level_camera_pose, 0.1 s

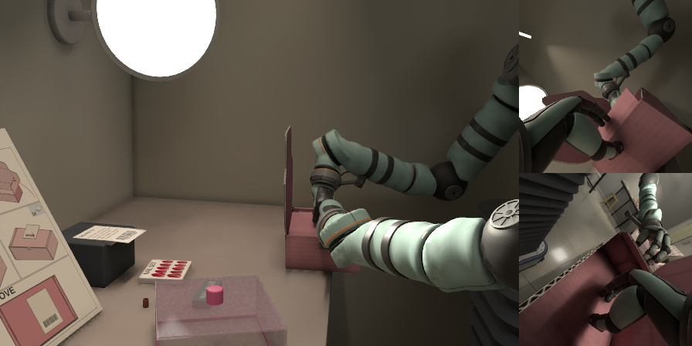R 130 323 1024, -17 98 8, -15 6 -99, 30, tips 12 18 104, 18 60 106, 4 61 105. L 121 268 906, -17 68 72, 0 73 -69, 37, tips 14 -17 104, 18 -65 105, 4 -67 105. Base. Camera 1120, 0 17 98, 100 -3 0
R532581506483598508485506401030t500500500i500500500m500500500 L530567477483568572500573431037t500500500i500500500m500500500 B500500500

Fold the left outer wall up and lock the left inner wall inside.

R532583506483598509485507401039i502519500 L529568478471571564496566425056t498513500i500492500m500495500
